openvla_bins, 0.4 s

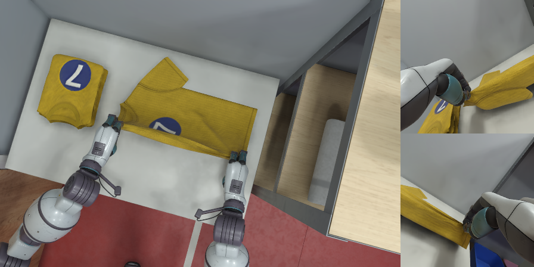R 117 88 1242, 12 -40 91, 22 -88 -41, 0, tips 22 55 151, 30 71 154, 6 66 152. L -275 -18 1246, 12 -39 91, -22 89 41, 0, tips 19 -53 151, 26 -69 154, 6 -67 153. Base. Camera 2134, 0 -8 -100

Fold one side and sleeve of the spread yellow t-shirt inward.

123 151 145 132 128 128 0 128 128 128 128 128 128 128 128 128 123 150 146 133 131 128 0 128 128 128 128 128 128 128 128 128 128 128 128
